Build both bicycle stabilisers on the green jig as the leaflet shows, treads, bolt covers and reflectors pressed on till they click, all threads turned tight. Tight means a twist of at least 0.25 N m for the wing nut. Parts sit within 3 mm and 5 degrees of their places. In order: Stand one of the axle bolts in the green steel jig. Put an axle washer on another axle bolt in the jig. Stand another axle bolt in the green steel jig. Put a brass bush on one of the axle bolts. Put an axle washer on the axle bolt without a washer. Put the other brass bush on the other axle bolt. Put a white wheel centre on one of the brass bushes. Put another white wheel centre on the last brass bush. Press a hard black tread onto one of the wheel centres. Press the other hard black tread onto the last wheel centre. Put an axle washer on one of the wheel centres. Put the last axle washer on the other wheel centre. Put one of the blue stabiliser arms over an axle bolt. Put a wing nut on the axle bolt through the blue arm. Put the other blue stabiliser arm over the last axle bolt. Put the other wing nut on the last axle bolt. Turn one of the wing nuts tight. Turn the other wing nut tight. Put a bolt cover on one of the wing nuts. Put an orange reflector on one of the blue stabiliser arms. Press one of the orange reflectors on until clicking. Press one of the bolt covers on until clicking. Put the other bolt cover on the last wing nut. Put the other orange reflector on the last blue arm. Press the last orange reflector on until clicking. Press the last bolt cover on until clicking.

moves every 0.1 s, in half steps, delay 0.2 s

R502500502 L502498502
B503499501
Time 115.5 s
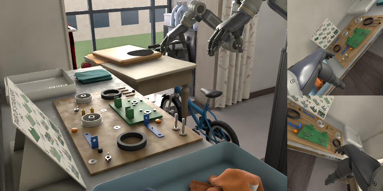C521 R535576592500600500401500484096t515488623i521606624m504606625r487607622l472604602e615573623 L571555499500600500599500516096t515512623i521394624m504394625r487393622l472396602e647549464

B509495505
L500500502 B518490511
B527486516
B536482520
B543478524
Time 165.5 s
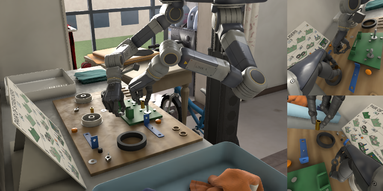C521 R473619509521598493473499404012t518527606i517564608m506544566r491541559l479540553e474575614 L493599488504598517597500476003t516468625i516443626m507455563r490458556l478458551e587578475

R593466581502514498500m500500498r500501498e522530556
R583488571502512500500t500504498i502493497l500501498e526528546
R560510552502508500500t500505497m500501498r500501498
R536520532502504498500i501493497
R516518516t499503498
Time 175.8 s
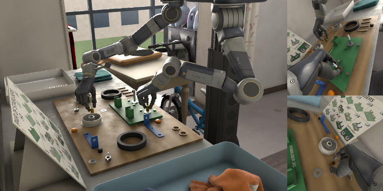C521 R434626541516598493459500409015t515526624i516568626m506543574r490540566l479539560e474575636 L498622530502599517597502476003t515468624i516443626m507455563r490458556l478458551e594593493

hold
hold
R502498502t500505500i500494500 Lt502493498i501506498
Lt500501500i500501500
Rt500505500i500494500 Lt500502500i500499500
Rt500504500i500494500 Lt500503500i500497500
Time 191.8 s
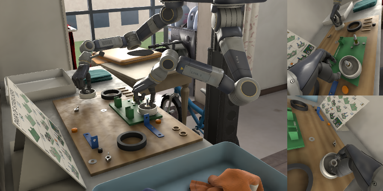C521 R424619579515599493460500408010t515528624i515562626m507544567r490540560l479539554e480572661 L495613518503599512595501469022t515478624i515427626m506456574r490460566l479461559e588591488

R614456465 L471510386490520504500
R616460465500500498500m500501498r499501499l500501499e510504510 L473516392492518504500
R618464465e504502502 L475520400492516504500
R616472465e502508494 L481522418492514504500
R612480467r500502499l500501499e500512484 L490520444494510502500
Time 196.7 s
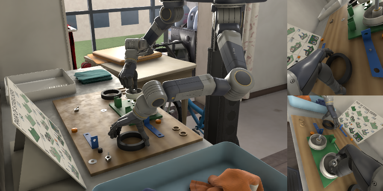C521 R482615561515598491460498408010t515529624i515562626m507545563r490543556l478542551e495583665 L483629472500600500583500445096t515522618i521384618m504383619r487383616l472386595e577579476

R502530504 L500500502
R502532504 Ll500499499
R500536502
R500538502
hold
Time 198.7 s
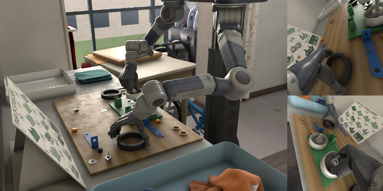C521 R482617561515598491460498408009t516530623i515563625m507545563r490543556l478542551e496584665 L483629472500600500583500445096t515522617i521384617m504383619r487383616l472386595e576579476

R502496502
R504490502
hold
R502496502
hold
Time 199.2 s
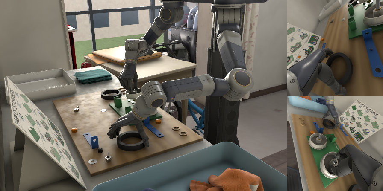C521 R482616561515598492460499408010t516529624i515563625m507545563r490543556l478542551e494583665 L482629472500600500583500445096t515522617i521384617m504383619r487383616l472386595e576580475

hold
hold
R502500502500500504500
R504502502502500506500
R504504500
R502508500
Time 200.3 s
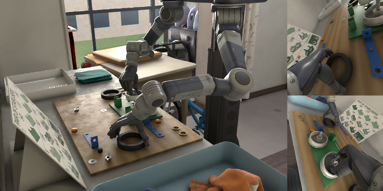C521 R482620561513599493460498408010t516529624i515563625m507545563r490543556l478542551e496584666 L482629472500600500583500445096t515522617i521384617m504383619r487383616l472386595e576580476

hold
hold
Rt501511497i502489497 Lt500496502i500502502m500505503r500505503l500504503
Rt500504499i500496499 Lt500488506i500510507m500513506r500513506l500511508
Rt500499500i500501500 Li500511507
Rt500498500i500502500 Li500514506m500512503r500511503l500510507
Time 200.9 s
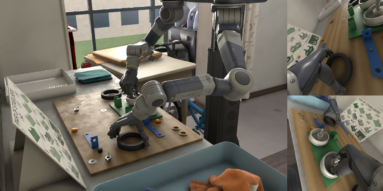C521 R482623561513599493460498408010t516529624i515563625m507545563r490543556l478542551e497585666 L482629472500600500583500445096t515522618i521384618m504384620r487384616l472386595e576580476

Rt500497500i500503500 Lt500502499i500508503m500510501r500510501l500508505
Rt500496500i500504500 Lt501492503i500505502m500498500r500502500l500502502
Rt500494500i500507500m500499505r500498503l500498504 Lt500478505i500507502m500498500
Rt500496500m500498507r500499503l500499503 Lt500465506i500512503m500501500
Rm499499509r500498507l501498506 Lt501465505i499516504m500506500
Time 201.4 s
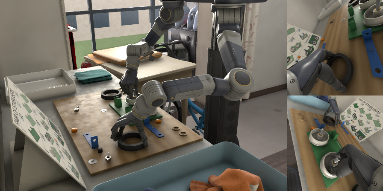C521 R482623561513599493460498408016t515525624i515567626m507545563r490543556l478542551e497585666 L482629472500600500583500445096t515517621i521393624m504396625r487400622l472400605e576580476

Rr500499504 Lt501465506i499520505m500511502r500503500l500501501
R500498502m500501504l500500503 Li499522506m500513502l500502501
R502480502m500500502r500500502l500500502
R500462502m500500502r500500502l500500502 Lm500511501
R488456512502496502500r500500502l501499502
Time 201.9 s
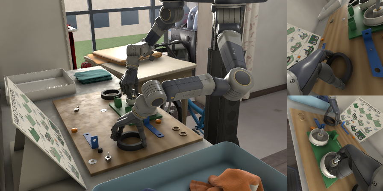C521 R482623561513599493460498408021t515521624i515573626m506543572r490541562l478540557e497585666 L482629472500600500583499445096t514512623i521391623m504394625r487400621l472400605e576579475

R474460528502490504500r500500502
R450474552502484506500
R431490575504478508500 L502500502
R421502585504474510500r500499501 L502494502
R419508585504474510500 L502488502t503466505i499520505
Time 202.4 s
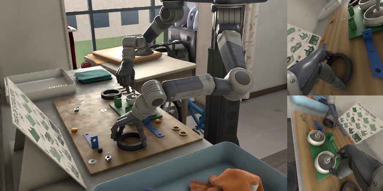C521 R476614567510599495466498406021t515521624i515573626m506543574r490541565l479539559e493578670 L482629472500600500583500445096t514513623i521392623m504395625r487401621l472401605e576579475

R425516579504476510500 L504472508
R435522570502478508500 L508458520
R454524552502484506500 L514446548
R472522532502490506500e500496502 L523440576
R486516516 L529440594e522502502
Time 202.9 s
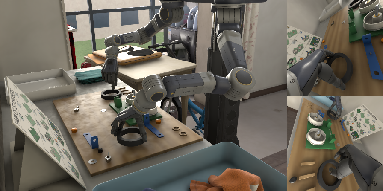C521 R455617589502600499488500401021t515521624i515573626m506543574r490540566l479539559e496569680 L483624474500600500583500445096t515513623i521392623m504395625r487401621l472401605e577579475

R496510508500498502500 L531446600e518502502
R500506504 L531452604e510506506
R502504500 L531458608t500467505e502508508
R502502500 L531470612e496512510
L533482612
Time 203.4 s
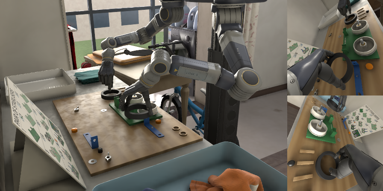C521 R450621594500600500493500400022t515521624i515573626m506543574r490540566l479539559e497569681 L490608499500600499583500445096t515513623i521392623m504395625r487401621l472401605e583580476

L531504602
L527528586
L516538556
L508536526
L504526508
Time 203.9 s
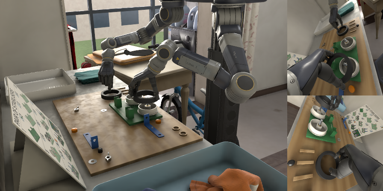C521 R450621594500600500493500400022t515521624i515573626m506543574r490540566l479539559e497569681 L497607527500600500583500445096t515513623i521392623m504395625r487401621l472401605e583586481

L502516502
L502510500
hold
hold
hold
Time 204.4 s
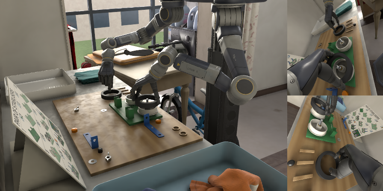C521 R450621594500600500493500400022t515521624i515573626m506543574r490540566l479539559e497569681 L498614530500600500583500445096t515513623i521392623m504395625r487401621l472401605e585589485

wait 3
L506500500
R502498498
Lt499468505
hold
hold
Rt500498501i500503500m500501501
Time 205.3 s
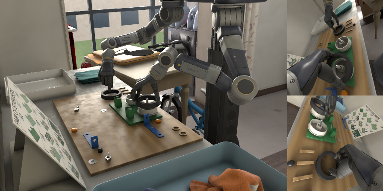C521 R450621594500600500493500400022t515521624i515573626m506543574r490540566l479539559e496569680 L498614530500600500583500445096t515513623i521392623m504395625r487401621l472401605e586589485

Rt499485502i500518499m500502509r500500504l500500502
Rt499465497i501537492m498526534r498510529l500500516
Rt500452487i502544487m497565539r496544548l497520540
Rt498458482i506537484m498580523r496579537l492562539 Lt502468505
Rt499475485i505524487m500560503r499575513l490584509
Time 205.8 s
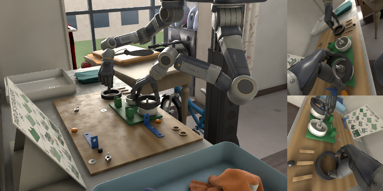C521 R450621594500600500493500400046t515507626i515590625m506546587r490540574l479538563e496569680 L498614530500600500583500445096t514513623i521392623m504395625r487401621l472401605e585589485

Rt501490491m501528494l490566486
Rt502496496m500511495r502518492l498531479
Rt501498498m500506497r500511494l501509490
R504506500t500507506i500491508m500493507r500496506l504496505 L504500502496500502500
R504516500t500512509i500487510m500489509r500491508 L504506506488500506500
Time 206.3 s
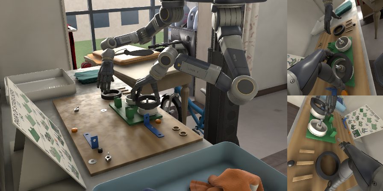C521 R450621594500600500493500400096t515464607i521630607m504628610r488625608l468623586e496569680 L498614530500600500583500445096t514513623i521392623m504395625r487401621l472401605e585589485

R504522500t500511509i500488510m500488509 L504510506488500506500
R504524500500498500500t500508506m500494504r500495503l501495504 L504512502494500502500
R504524500t500501501i500497501m500499500 L502510498
R504522500500500500500t500494496i500499500m500499500 L500504496
R502516500t500498498 L498502496502500498500
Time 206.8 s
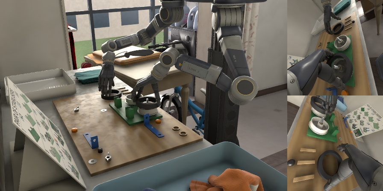C521 R451626594500600500494500400096t515476616i521618618m504617619r488618615l472616594e498571680 L499616531497600493583499445096t515513623i521392623m504395625r487401621l472401605e586590486

Rt500501500 L498504496508500496500
Rm500500501 L500508496510500494500
Rt500504502i500498501 L502510498506500496500
Rt500510504i500493503m500497501 L502514500502500498500
Rt500499500i501500500m501500500 L504516502
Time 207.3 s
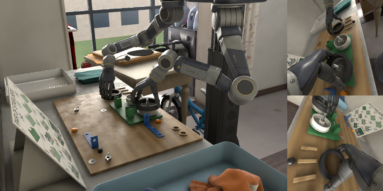C521 R451629594500600500494500400096t515476616i521617618m504617619r488617615l473611597e498573679 L498618530500600498583499445096t515513623i521392623m504395625r487401621l472401605e586590486

Rt500498500i500502499m500501500 L504514502
L502510500
L502506500m501511502
hold
hold
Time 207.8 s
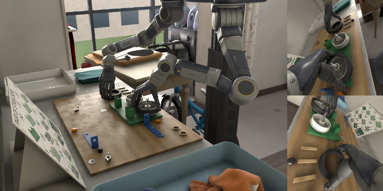C521 R451629593500600500494500400096t515477618i521616618m504617619r488617615l473611597e498573679 L498622530501600499583498445096t515513623i521392623m504395625r487401621l472401605e587591487

hold
Rt500510505i500492505m500490505r500493505l499488508 L502506500e502496496
Rt500515507i500488507m500487506r500489507l499485509 L504516498
Rt500514506i500488506m500487505r500488506 L506522496
Rt500505501i500486504m500489502r500487502l500491504 L506528496
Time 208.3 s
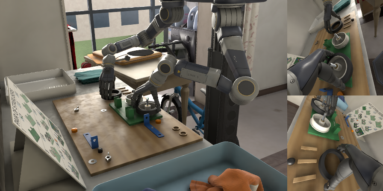C521 R451629593500600500494500400096t515478618i521615619m504616620r488616616l473609599e498573679 L498623530501600499583498445096t514513623i521392623m505395626r487401621l472401605e588590487

Rt500507502i500495502m500501500r500495500l500504498 L506536494t501466505m499510501
Rt500520505i500493503m500499500 L506542494
Rt501533506i500489503m500498500 L506542494
Rt501534505i499484504m500494500 L506538492i500522506m500510501r500503501
Rt502531504i499481505m500492501r500495501 L502524494
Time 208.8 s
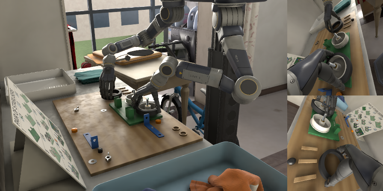C521 R451629594500600500494500400096t514487622i521609623m504607625r488603621l472600604e498573679 L499624531499600499583501445096t512513623i521391623m504394625r487401621l472401605e590590488

Rm500491501r500493502 L500508496
Rt501529504 L500502498
L500498500
L502498500
R504500502 L502498500500500500500
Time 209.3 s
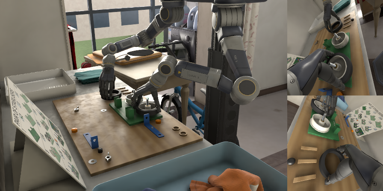C521 R451629593500600500494500400096t516488623i521609623m504607624r487603622l472601604e498573679 L498623530501600499583499445096t514513623i521391623m504395626r487402622l472401605e588591487

R504494502
R504486500
R506470500t499530504m501492501r501495501
R512454500e494478512 Lt500466505i499520506r501502500
R530430498e496470520
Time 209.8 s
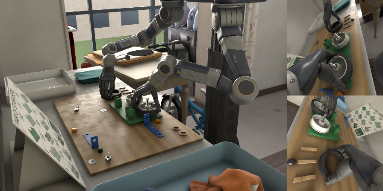C521 R451627593500600500494500400096t516488623i521609623m504607624r487602622l472601604e498572680 L498623530501600499583498445096t514513623i521392623m504395626r487402622l472401605e588590487

R544414498e500466524
R550414498e502468522
R548424496e502470518
R538446496
R526468498
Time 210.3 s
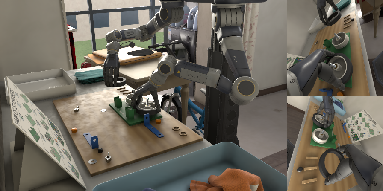C521 R459609593500600500494500400096t516488623i521609623m504607624r488602622l472601604e498565685 L498623530501600499583498445096t514513623i522391623m504395626r487402622l472401605e588591487

R518484500
R512492500
hold
R504500500t498530504i498482505
hold
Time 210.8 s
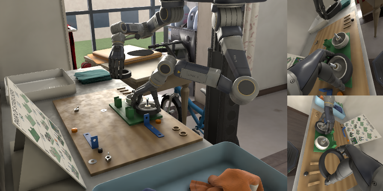C521 R466601593500600500494500400096t516488623i521609623m504607624r488602622l472601604e499561687 L498623530501600499583498445096t513513623i522391623m504395626r487402622l472401605e588590487

hold
R502500500
hold
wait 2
R514500478 Lt500483504i499510503m500504500r500501500
R528504452 L502498500t501500500i500499500m500500501r500500501
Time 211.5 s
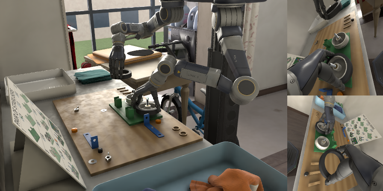C521 R466601593500600500494500400096t514488623i521609623m504607624r488603622l472601604e499562687 L498623530501600499583498445096t513513623i522391623m504395626r487402622l472401605e588590487

R543510424 Lt500501499i500498499m500498499r500498500l500498499
R553516404e436516440 L502492498t500502498i500496498m500497498r500497500l500497498
R557528398e435524428 L500476494500498500500t500503498i500495497m500496497r500495500l500495497
R555538408 L494458486502492500500t500507496i500488493m500492495r500488497l500491494
R540540434 L478448456504476500500t499505497i500493495m500493496r500485494l500492495
